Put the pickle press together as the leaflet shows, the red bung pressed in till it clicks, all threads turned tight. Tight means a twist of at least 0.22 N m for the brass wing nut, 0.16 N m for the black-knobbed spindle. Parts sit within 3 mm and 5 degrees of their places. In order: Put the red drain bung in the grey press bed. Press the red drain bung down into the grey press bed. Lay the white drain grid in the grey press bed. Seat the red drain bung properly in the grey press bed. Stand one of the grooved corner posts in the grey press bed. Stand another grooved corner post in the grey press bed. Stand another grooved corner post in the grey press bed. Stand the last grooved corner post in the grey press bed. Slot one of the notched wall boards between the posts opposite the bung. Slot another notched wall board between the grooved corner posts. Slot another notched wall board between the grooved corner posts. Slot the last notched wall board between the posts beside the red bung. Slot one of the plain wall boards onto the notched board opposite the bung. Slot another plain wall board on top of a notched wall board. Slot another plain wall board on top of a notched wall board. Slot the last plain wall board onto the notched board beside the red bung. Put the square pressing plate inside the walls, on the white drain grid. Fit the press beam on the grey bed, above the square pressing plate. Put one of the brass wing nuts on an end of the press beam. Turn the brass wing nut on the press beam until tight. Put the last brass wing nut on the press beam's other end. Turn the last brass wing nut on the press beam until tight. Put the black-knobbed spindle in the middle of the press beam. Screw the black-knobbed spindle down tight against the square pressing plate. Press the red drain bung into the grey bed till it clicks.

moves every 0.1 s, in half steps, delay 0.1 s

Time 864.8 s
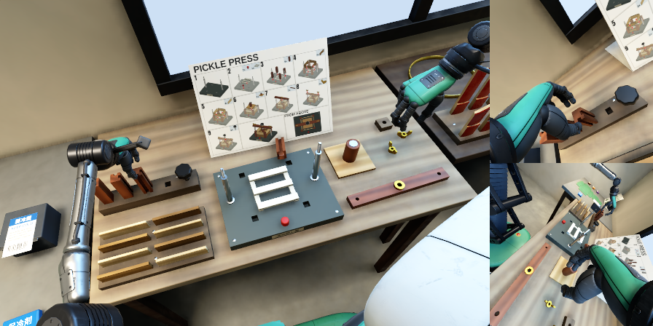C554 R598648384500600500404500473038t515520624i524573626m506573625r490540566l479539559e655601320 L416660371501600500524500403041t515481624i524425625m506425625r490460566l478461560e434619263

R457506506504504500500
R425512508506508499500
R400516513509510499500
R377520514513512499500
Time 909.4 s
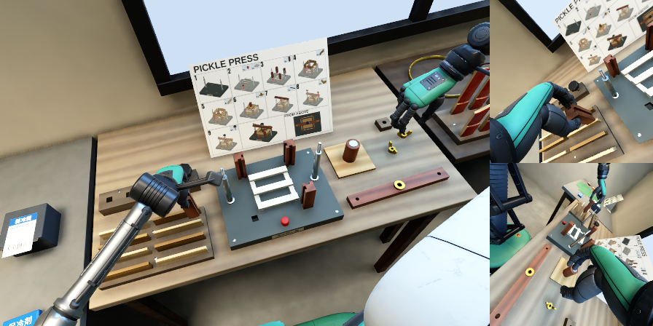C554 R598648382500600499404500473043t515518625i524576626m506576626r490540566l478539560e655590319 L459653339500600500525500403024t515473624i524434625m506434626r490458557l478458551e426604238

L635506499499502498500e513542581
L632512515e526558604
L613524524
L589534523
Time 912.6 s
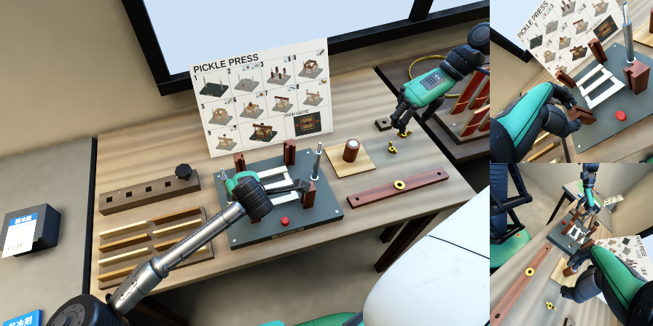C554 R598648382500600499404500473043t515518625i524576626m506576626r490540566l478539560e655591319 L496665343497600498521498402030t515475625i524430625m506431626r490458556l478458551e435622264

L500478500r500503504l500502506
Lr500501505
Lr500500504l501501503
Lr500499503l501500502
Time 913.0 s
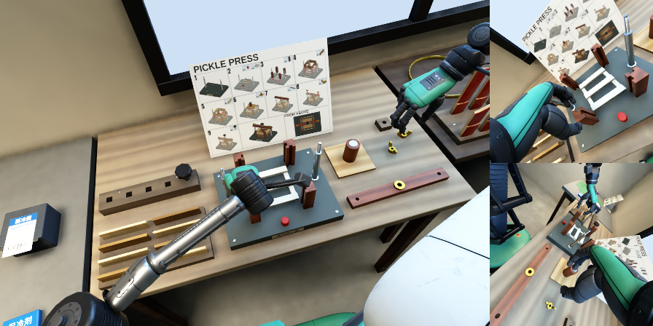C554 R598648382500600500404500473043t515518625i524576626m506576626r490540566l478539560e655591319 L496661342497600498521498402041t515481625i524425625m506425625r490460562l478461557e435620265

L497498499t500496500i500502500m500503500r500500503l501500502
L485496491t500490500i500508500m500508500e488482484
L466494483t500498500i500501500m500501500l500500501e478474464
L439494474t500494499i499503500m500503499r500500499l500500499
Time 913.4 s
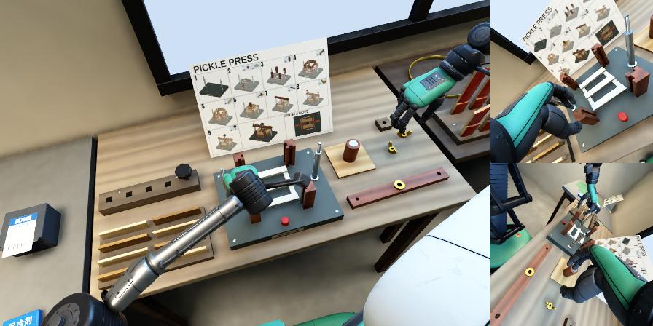C554 R598648382500600499404500473043t515518625i524576626m506576626r490540566l478539560e655591319 L495661342497600498521498402034t515477625i524428625m506428625r490460566l479461559e434619264

L417494464501498497500t500496500i500504500m500504500r500501500l500499500
L394494465501496497500r500500501
L381498470501496497500t500498500i500505500m500504500r500500501l500500501
L375510492501496497500t500498500i500501500m500501500
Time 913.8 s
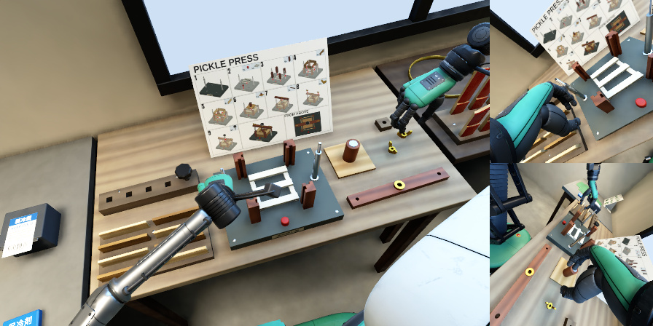C554 R597648382500600499404500473043t515518625i524576626m506576626r490540566l478539560e655590319 L478659336498600498522499402024t516472625i524433625m506433625r490460566l479461559e428611247

L378522516t500493498i499503499m500503499r500500498l500500498
L390538542502498499500t500499500i500501500m500501500r500500499l501500500
L405550559502498499500t500497499i500503500m500502500r500500499l501500499
L431564552t500502500i500499500m500499500r500500501l500500501
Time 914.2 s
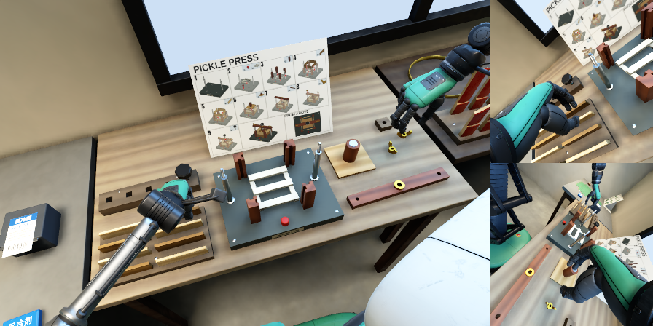C554 R598648382500600500404500473043t515518625i524576626m506576626r490540566l478539560e655590319 L454664338500600499524499403016t516467624i523436625m506436625r490460565l479461559e426605236

L455570537t499503500i500499500m501500500
L478560518t499503501i500499500
L494544506
L503522501
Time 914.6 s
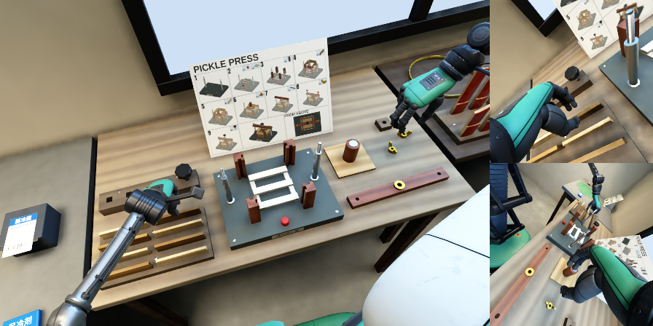C554 R597648382500600499404500473043t515518625i524576626m506576626r490540566l478539560e655590319 L443677347501600499524499403019t515470624i523436625m507436625r490460566l478461560e427610242

Lm499500500
L503500501
hold
hold
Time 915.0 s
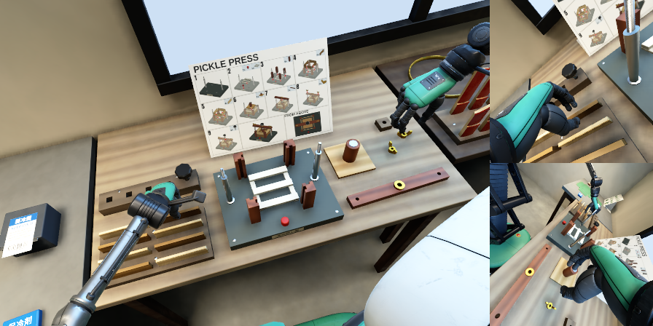C554 R598648382500600500404500473043t515518625i524576626m506576626r490540566l478539560e655590319 L443680347501600499524499403019t515470624i523436625m506436625r490460566l478461560e427612242

hold
L500514500
L501528502
L501532502
L500526500
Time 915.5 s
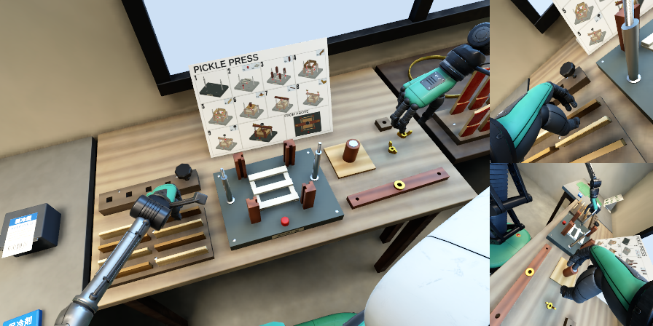C554 R598648382500600500404500473043t515518625i524576626m506576626r490540566l478539560e655590319 L443683347500600499524499403019t515470624i523436625m506436625r490460566l478461560e428613243

L500516500
hold
hold
hold
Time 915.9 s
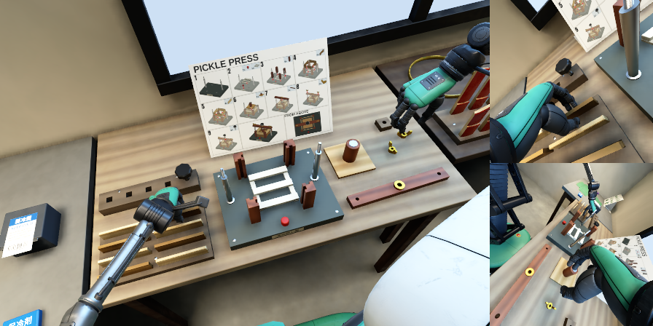C554 R598648382500600500404500473043t515518625i524576626m506576626r490540566l478539560e655590319 L443686347501600499525499403019t515470624i523436625m506436625r490460566l478461560e428614244

Lt500495500i500504500m500504500
hold
Lt500495500i500504500m500504500
Lt500495500i500504500m500504500
Lt500495500i500504500m500504500
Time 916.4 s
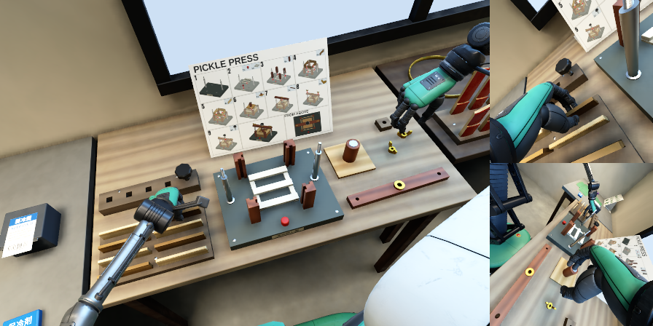C554 R598648382500600500404500473043t515518625i524576626m506576626r490540566l478539560e655590319 L443686347501600499525499403010t515465625i523440625m506440625r490460566l478461560e428614244

Lt500495500i500504500m500505500
Lt500498499i500501500m501500500
Lt501494498i500502499m500502499r500500499l501500499
Lt501490496i499504498m500504497r500500497l501500497
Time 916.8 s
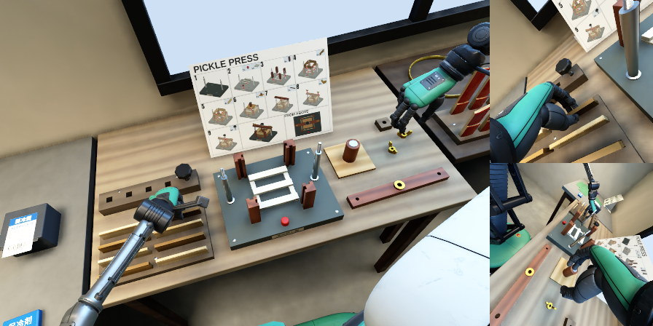C554 R598648382500600500404500473043t515518625i524576626m506576626r490540566l478539560e655590319 L443686347500600499525499403006t515463625i524442626m507442626r490460566l478461560e428614244

Lt501489496
L500488500i499505499m500505498r500500497l501500497
L500468500r500500497
L502440503t501491497i499505498m499505498r500500497l500500498
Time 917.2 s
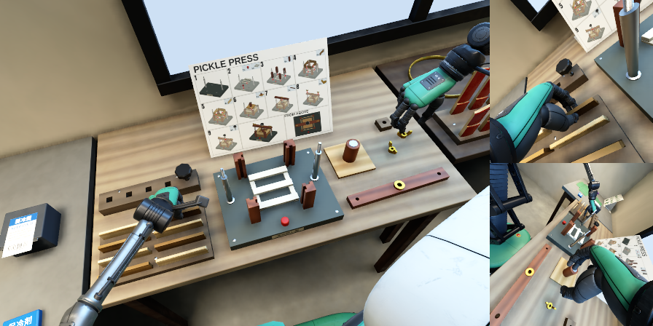C554 R598648382500600499404500473043t515518625i524576626m506576626r490540566l478539560e655590319 L443685347500600499525499403004t515461624i524442626m507442625r490460562l479461556e428614244

L509414511r500500497l500500498e494472501
L522400529
L535398553r500499497l500499498
L556412576499500498500
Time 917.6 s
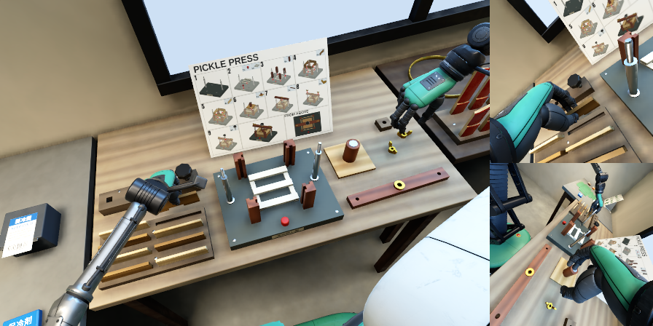C554 R598648382500600500404500473043t515518625i524576626m506576626r490540566l478539560e655591319 L446667351500600499524499403004t515461624i524443625m506443625r490460559l479461554e427610244

L571430592
L585448593r499499499l500499498
L601460584
L616468567e552506600
